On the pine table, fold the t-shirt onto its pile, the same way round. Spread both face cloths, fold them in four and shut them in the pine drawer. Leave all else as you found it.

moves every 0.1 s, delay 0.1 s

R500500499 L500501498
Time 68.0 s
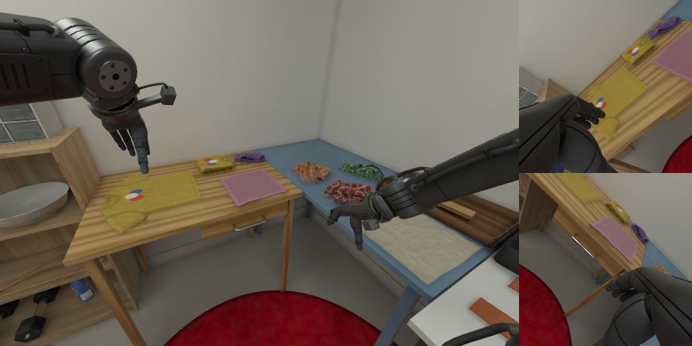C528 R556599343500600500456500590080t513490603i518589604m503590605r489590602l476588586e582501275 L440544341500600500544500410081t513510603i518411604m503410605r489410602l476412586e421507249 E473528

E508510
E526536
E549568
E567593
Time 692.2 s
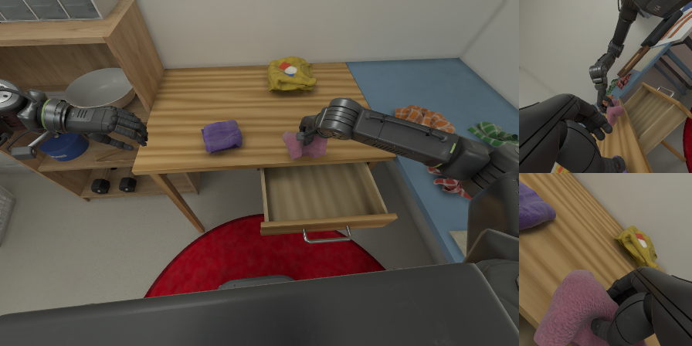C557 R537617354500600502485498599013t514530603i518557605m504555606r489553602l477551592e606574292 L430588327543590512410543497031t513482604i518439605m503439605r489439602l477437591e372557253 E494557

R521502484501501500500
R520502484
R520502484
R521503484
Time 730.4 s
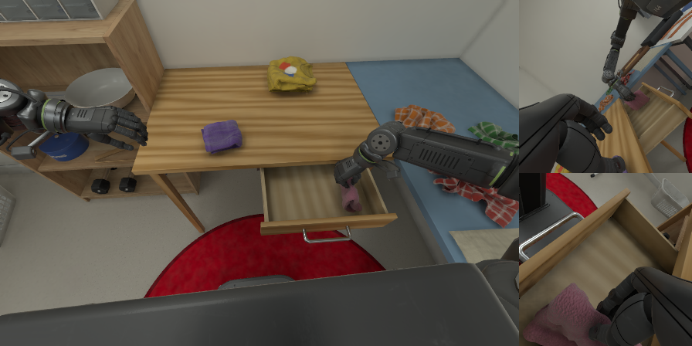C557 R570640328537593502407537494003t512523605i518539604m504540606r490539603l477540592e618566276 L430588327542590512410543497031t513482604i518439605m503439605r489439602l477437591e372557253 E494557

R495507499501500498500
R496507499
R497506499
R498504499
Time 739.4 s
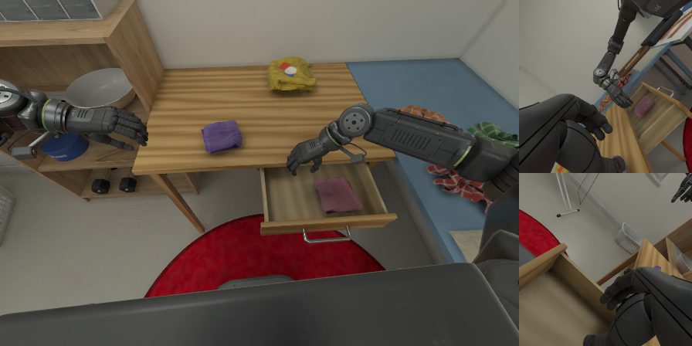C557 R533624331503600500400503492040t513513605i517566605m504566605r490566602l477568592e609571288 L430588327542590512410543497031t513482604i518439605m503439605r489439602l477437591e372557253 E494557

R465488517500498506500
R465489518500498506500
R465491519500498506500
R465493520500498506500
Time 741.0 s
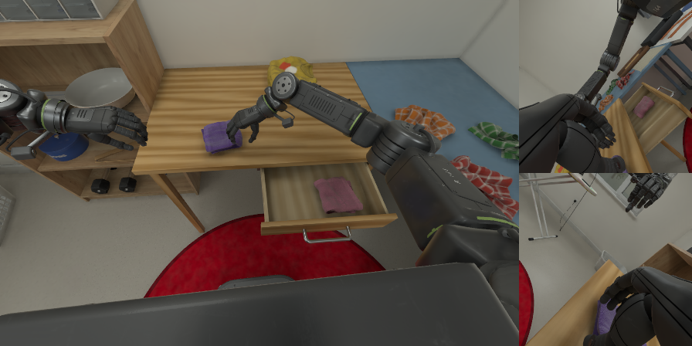C557 R488618357478598496404478482040t513513605i518566605m504566605r490566602l477568592e568578312 L430588327543590512410543497031t513482604i518439605m503439605r489439602l477437591e372557253 E494557

R492503505500500502500
R496502502
hold
hold
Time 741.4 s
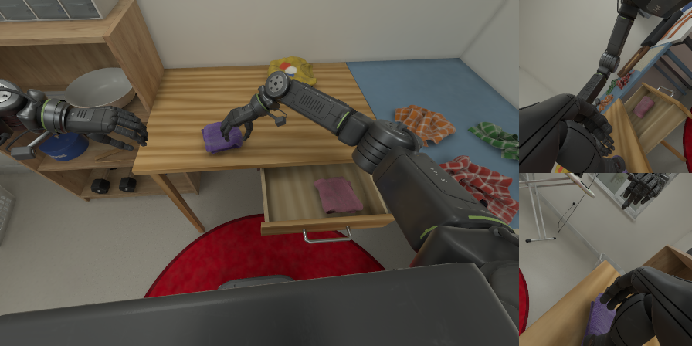C557 R483619360476597495405475481040t513513605i518566605m504566605r490566602l477568592e563579313 L430588327543590512410543497031t513482604i518439605m503439605r489439602l477437591e372557252 E494557

hold
B501500500
B508500500
B520500500
B532500500
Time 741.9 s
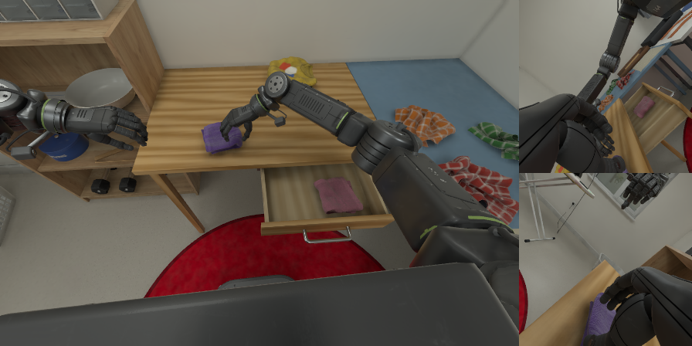C557 R482619360476597495405475481040t513513605i517566605m504566605r490566602l477568592e562579314 L430588328543590512410543497031t513482604i518439605m503439605r489439602l477437591e372557254 E494557

B537500500
B534500500
B523500500
hold
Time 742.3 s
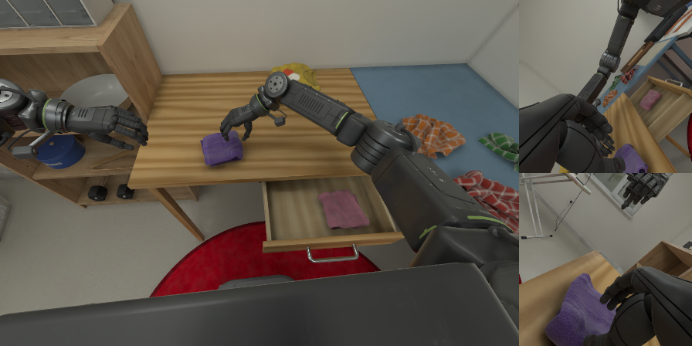C558 R482620359476597494405475480040t513513605i517566605m504566605r490566602l477568592e563579312 L430589326542590512410543495031t513482604i518439605m503439605r489439602l477437591e374558249 E494557

hold
R502498495501500500500
hold
hold
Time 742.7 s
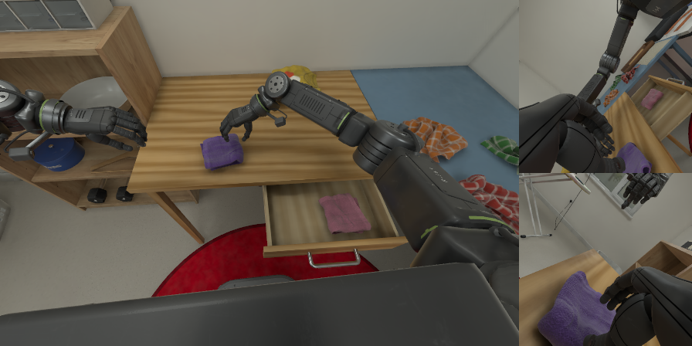C557 R479618362476597495405475480040t513513605i518566605m504566605r490566602l477568592e560578317 L427586329542590513410543496030t513482604i518439605m503439605r489439602l477437591e370556254 E494557

hold
hold
hold
hold
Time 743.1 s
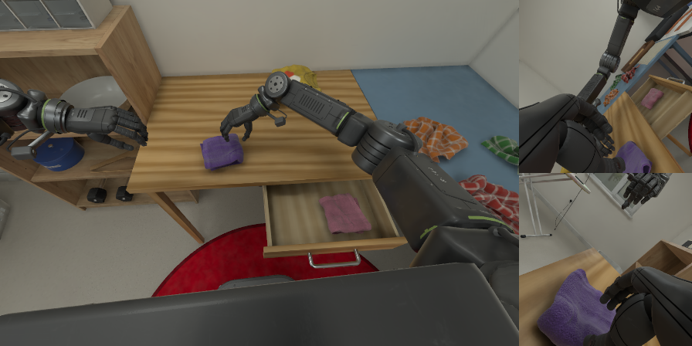C557 R479618363476597495405475480040t513513605i518566605m504566605r490566602l477568592e560578316 L427587329542590512410543496030t513482604i518439605m503439605r489439602l477437591e370556254 E494557

hold
hold
hold
hold
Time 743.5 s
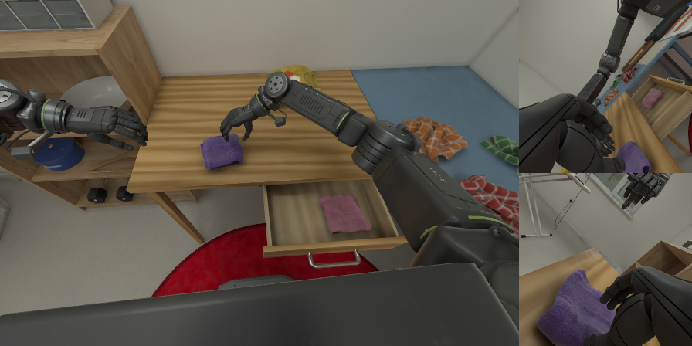C557 R479618363476597495405475480040t513513605i517566605m504566605r490566602l477568592e560578317 L427587330542590512410543496030t513482604i518439605m503439605r489439602l477437591e370556254 E494557

R502502499
R502504500
R502507501
R503510502
R503513502
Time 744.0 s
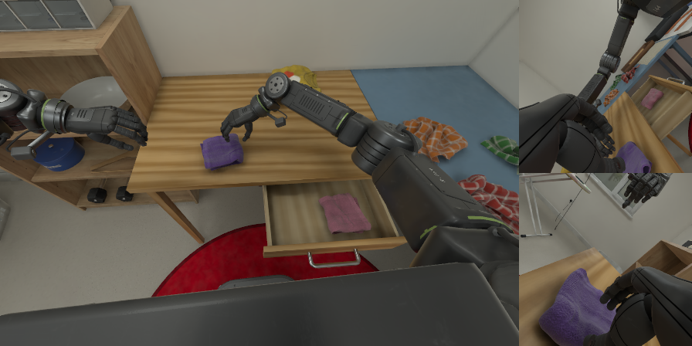C557 R479619363476597495405475480040t513513605i517566605m504566605r490566602l477568592e559578317 L427587330542590512410543496030t513482604i518439605m503439605r489439602l477437591e370556254 E494557

R503515502
R503516501
R502517501
R501517500
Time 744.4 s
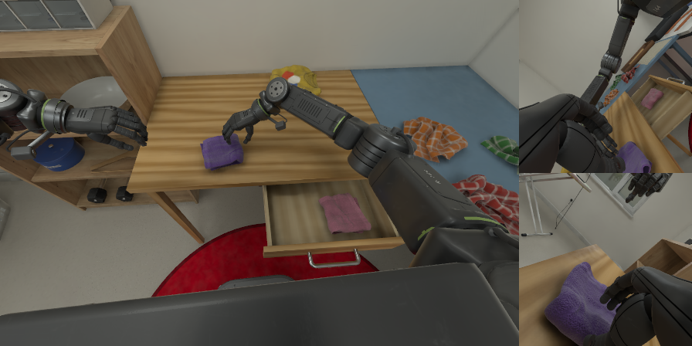C557 R480623364476597495405475480040t513513605i517566605m504566605r490566602l477568592e558580316 L427587330542590512410543496030t513482604i518439605m503439605r489439602l477437591e370556254 E494557

R500517499
R500515499
R500513499
R500510499
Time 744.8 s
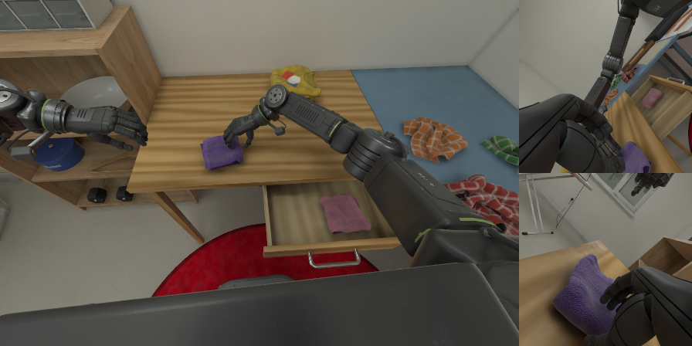C557 R480629364476597495405475480040t513513605i517566605m504566605r490566602l477568592e556582315 L427587330542590512410543496030t513482604i518439605m503439605r489439602l477437591e370556254 E494557

R500508499
hold
R501503499
R501502499
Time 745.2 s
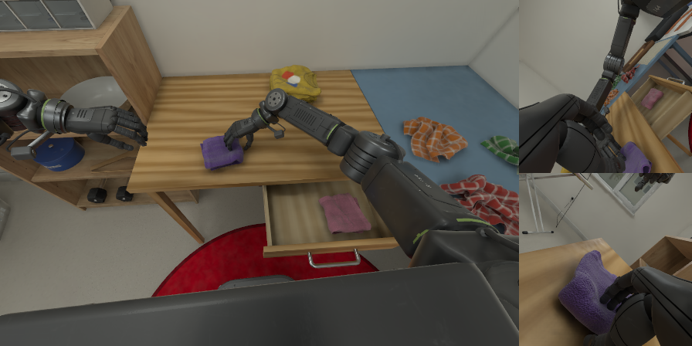C557 R479631364476597495405475480040t513513605i517565605m504566605r490566602l477568592e554583315 L427587330542590513410543496030t513482604i518439605m503439605r489439602l477437591e370556254 E494557

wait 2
Ri500501501
hold
Rm499500500
R501502499
hold
Rm500501500
hold
Ri501500499
hold
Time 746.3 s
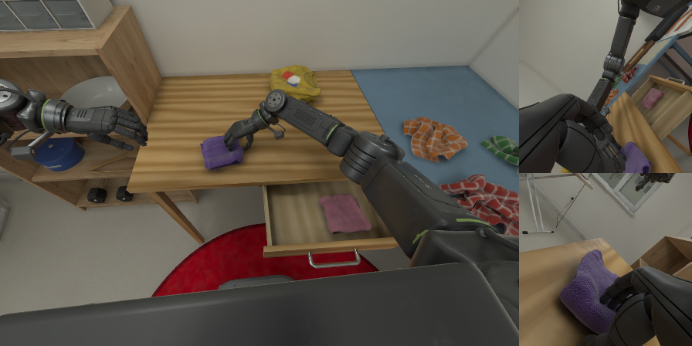C557 R479632364476597495405475480040t513513605i517566606m503566605r490566602l477568592e554583315 L427587330542590513410543496030t513482604i518439605m503439605r489439602l477437591e370556254 E494557

hold
R500501499
R500502499
hold
hold
Ri499500501
Rm501500501
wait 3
Rt500505500i500494500m500494500r500495500l500494500
hold
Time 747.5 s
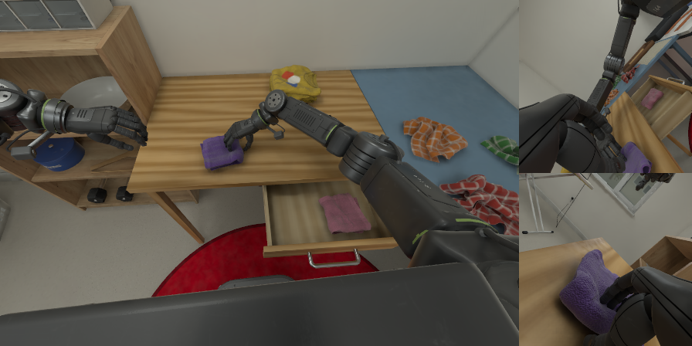C557 R479632364476597495405475480040t513513605i517565606m504566606r490566602l477568592e554584315 L427587330542590513410543496030t513482604i518439605m503439605r489439602l477437591e370556254 E494557

Rt500505500i500493500r500495500l500494500
Rt500504500i500493500m500494500r500495500l500495500
Rt500504500i500493500m500494500r500495500l500495500
Rt500504500i500492499m500494499r500495500l500495500
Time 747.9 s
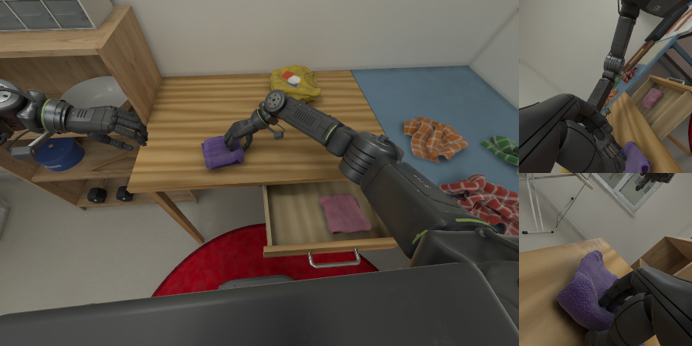C557 R479632364476597495405475480030t513518605i517560606m504560606r490561602l477561592e554584315 L427587330542590513410543496030t513482604i518439605m503439605r489439602l477437591e370556254 E494557

Rt499504500i500491499m500493499r500495500l500495500
Rt499505500i500492499r500495500l500495500
R502503500t500505500i500493500m500495500r500495500l500495500
Rt500505500i500493499m500495500r500495500l500495500
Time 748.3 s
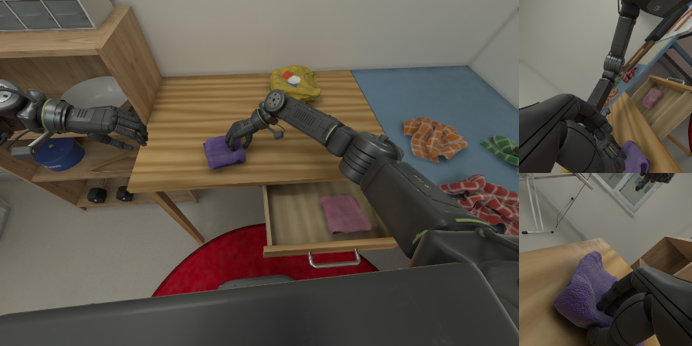C557 R479632364475597495405475480020t513521605i518554606m504555605r490556602l477556592e554584315 L427587330542590513410543496030t513482604i518439605m503439605r489439602l477437591e370556255 E494557

Rt501506500i500493499m500495500r500495500l500495500
R502503499t500507500i500497499m500494500r500495500l500495500
R502502499t500508499m500494499r500494500l500495500
Rm500493499r500494500l500495500
